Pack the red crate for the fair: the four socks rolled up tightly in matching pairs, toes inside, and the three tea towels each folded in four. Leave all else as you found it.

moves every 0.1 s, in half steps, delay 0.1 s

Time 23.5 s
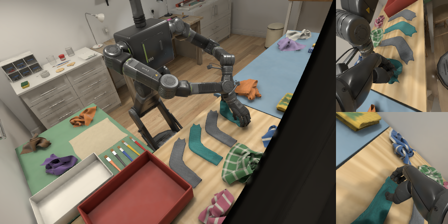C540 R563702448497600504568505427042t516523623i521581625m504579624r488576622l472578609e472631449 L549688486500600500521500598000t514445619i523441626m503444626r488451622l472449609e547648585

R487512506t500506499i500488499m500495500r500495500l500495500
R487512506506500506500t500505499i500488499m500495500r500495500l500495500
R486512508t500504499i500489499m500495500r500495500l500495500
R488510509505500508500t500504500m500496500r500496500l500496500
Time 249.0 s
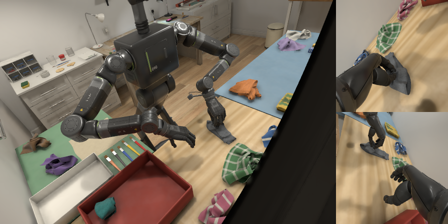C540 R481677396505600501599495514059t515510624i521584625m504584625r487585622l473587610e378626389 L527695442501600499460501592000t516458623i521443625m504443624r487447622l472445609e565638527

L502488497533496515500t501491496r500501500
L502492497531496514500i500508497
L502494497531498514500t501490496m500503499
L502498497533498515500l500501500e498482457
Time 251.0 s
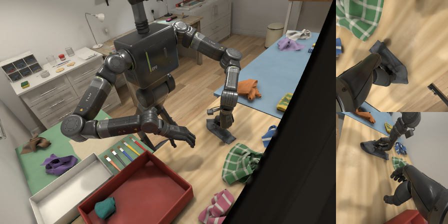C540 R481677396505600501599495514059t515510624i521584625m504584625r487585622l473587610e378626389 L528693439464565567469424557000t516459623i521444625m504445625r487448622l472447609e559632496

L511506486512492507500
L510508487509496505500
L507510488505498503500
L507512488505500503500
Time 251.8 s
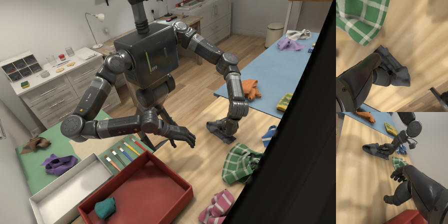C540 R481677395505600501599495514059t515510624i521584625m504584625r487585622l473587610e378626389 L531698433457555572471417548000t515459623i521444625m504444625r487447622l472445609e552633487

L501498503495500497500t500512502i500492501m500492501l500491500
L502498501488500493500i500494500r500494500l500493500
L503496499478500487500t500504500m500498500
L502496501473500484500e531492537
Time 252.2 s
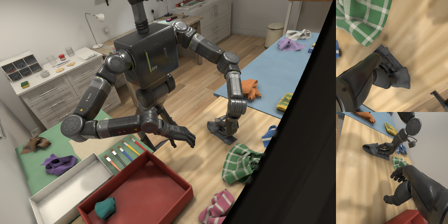C540 R481677396505600501599495514059t515510624i521584625m504584625r487585622l473587610e378626389 L532698432460562567468422553019t515470625i521436625m504436625r487436622l472435609e554633489

L502494501473500484500
L502494501473500484500
L502496501473498484500t500502500i500499500m500498500r500498500l501498500
L502496501471498482500
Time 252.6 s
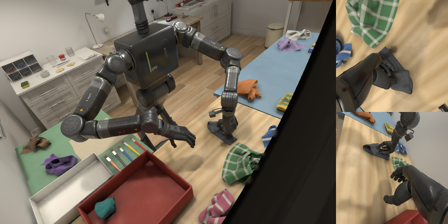C540 R481677396505600501599495514059t515510624i521584625m504584625r487585622l473587610e378626389 L532698431469579553459439568020t515471624i521436625m504436625r487435622l472434609e560631497

L501496503471500482500t500503500i500497500m500497500r500497500l500497500
L500496504470500484500
L500496504470500484500t500503500i500497500m500498500r500497500l500497500
L501496503471500482500i500497500m500497500r500497500l500497500
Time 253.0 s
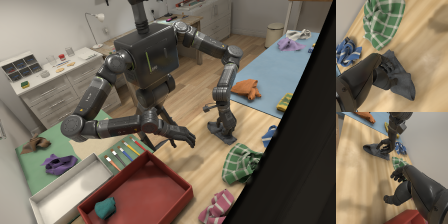C540 R481677396505600501599495514059t515510624i521584625m504584625r487585622l473587610e378626389 L533698431480592534452461579026t515474624i521433625m504433625r487432622l472431609e563632505

L499498502474500485500t500502500m500498500
L499498502483500490500
hold
hold
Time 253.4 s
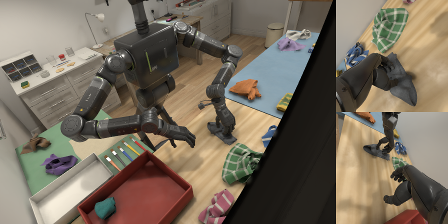C540 R481677396505600501599495514059t515510624i521584625m504584625r487585622l473587610e378626389 L533697430489598519449478583030t515476624i521430625m504431625r487430622l472428609e564634511

hold
L499488502497504498500
L497476505491508495500t500498500i500502500m500502500r500502500l500502500
L496472507485510493500t500496500i500501500m500501500r500506500l500505500
L493474512482512491500t501492498i500503499m500502499l500505500
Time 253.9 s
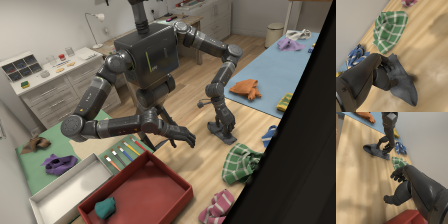C540 R481677396505600501599495514059t515510624i521584625m504584625r487585622l473587610e378626389 L533695430491598517451481585030t515475624i521431625m504431625r487430622l472428609e565634512

L486482524478518489500t500499500i500499500m500501500r500502500l500502500e511496539
L478488536476520490500t500502500i500501500r500498500l500498500e510500553
L475494541473520491500i500500501e506506560
L476498539476520490500e502510559
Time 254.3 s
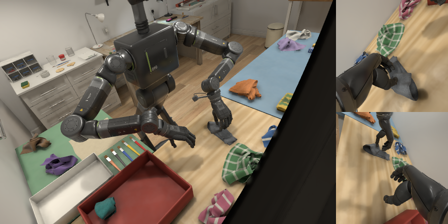C540 R481677396505600501599495514059t515510624i521584625m504584625r487585622l473587610e378626389 L530691434499600502461498592024t515472624i521432625m504433625r487434622l472432609e567633520

L482508529481514493500
L490516517488506497500
L496530511494502499500
L499536506494500499500
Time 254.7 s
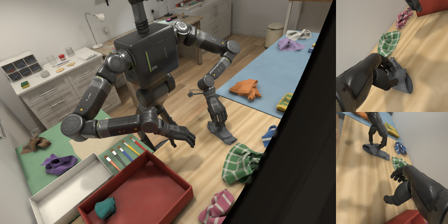C540 R481677396505600501599495514059t515510624i521584625m504584625r487585622l473587610e378626389 L527693439504599487471514595026t515474624i521433625m504433625r487432622l472430609e567636530

L500534504
L500526504497500498500t500498500i500503500m500503500r500502500l500503500
L500514500497500498500t500497500i500502500m500501500r500506500l500506500
L500510500496500500500t501493499i500505499m500502500
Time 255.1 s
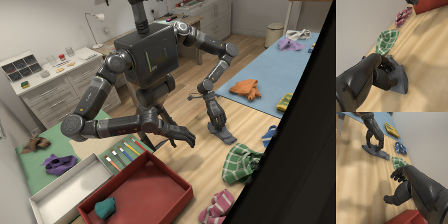C540 R481677396505600501599495514059t515510624i521584625m504584625r487585622l473587610e378626389 L526699440506599484471517594025t515473624i521433626m504433625r487433622l472431609e565640533

L504508498494500499500t502488497i500507498m500503499r500505500l500505500
L505508499494498499500t502488497i500507498m500504499
L504508498494498499500r500502500
L504506498492500498500i500503499m500503499r500502500l501502500
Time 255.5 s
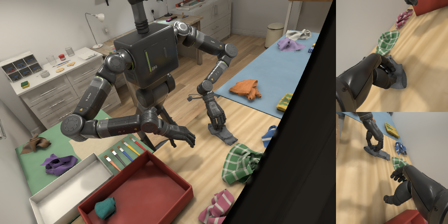C540 R481677396505600500599495514059t515510624i521584625m504584625r487585622l473587610e378626389 L526700440506598480471521593009t515462621i521440624m504436625r487439622l472437609e564641534

L504504498486500496500t500497500i500503500r500502500
L503504499480500495500r500502499e489516522
L502504501484500495500m500502500l500501500
Lt500497500i500504499m500503500r500503500l500502500
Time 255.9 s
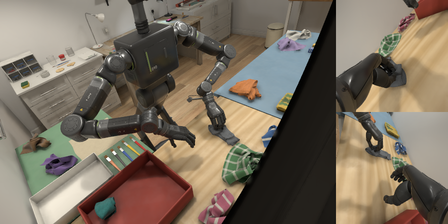C540 R481677396505600501599495514059t515510624i521584625m504584625r487585622l473587610e378626389 L527700439509595471472531591004t516459621i521442624m504438624r487441622l473439609e562643537

L503502499
Lt500497499i499505499m501504499r500503500l500502500
Lt500496499l500502500
Lm500504499r500502500l500502500
Li500505498
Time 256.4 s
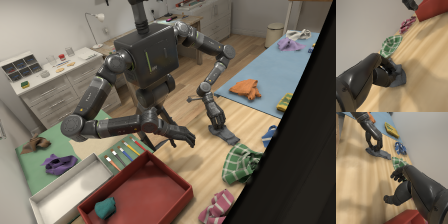C540 R481677396505600500599495514059t515510624i521584625m504584625r487585622l473587610e378626389 L527700438510594468473534590001t516458621i520442625m504441624r487444622l473442609e562644538

Lt501495498r500502500l500501500
Li500506498l500501500
hold
L503500499504498500500
L503496499510498503500
L503492499517498506500
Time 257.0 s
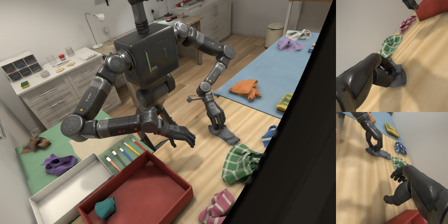C540 R481677396505600500599495514059t515510624i521584625m504584625r487585622l473587610e378626389 L527700438510595469472532590001t516458621i521443625m504442624r487445622l473444609e562644538

L504486498525496508500
L502482497530496509500
L502480497532498510500m501502499
L501482498532496512500e515464451
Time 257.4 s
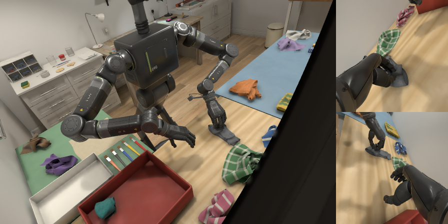C540 R481677396505600501599495514059t515510624i521584625m504584625r487585622l473587610e378626389 L527697439505599487468513594001t516458622i521443624m504442624r487446622l473444609e565640531

L503482499534494513500
L503484499532492512500
L500486500532492512500
L500488500532492512500
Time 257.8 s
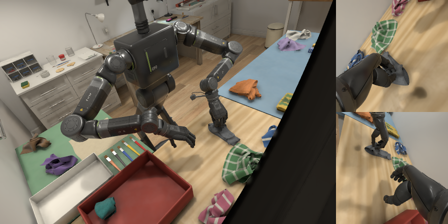C540 R481677396505600501599495514059t515510624i521584625m504584625r487585622l473587610e378626389 L527694439495599511464488592000t516458622i521443624m505442624r487446622l473444609e567633521

L503488499532492512500
L503492499531490514500
L504496498531490514500
L504498498530490516500
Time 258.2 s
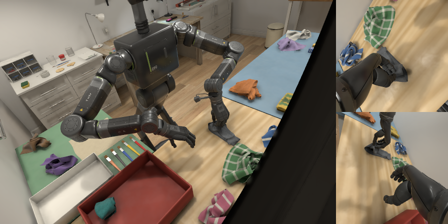C540 R481677396505600501599495514059t515510624i521584625m504584625r487585622l473587610e378626389 L527693440484593534461463584000t516459622i521444624m505443624r487446622l473444609e567630513

L503498495530490516500
L505500496530490516500t501494498e489492461
L505500496530492516500
L507500497527492516500
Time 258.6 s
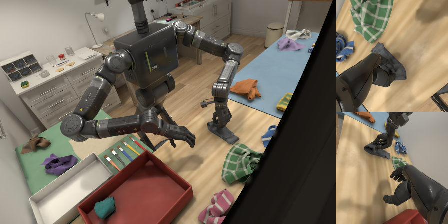C540 R481677396505600501599495514059t515510624i521584625m504584625r487585622l473587610e378626389 L527692439471580552461440570000t516459622i521444624m505443624r487446622l473444609e565629504

L505500496526492515500m500502500
L505500496522494511500l500501500
L504498498515496507500r500501500
L502498501509496505500t501493498
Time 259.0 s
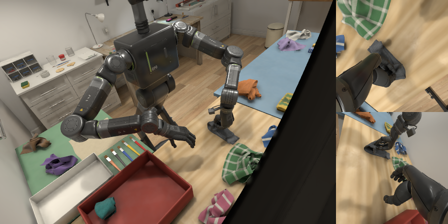C540 R481677396505600501599495514059t515510624i521584625m504584625r487585622l473587610e378626389 L528692438461566563464425556000t516459622i521444624m505443624r487446622l473444609e561629497

Li500505499
hold
Li500506498m500502499r500501500l500501500
Lt501492497
L505502496502498501500
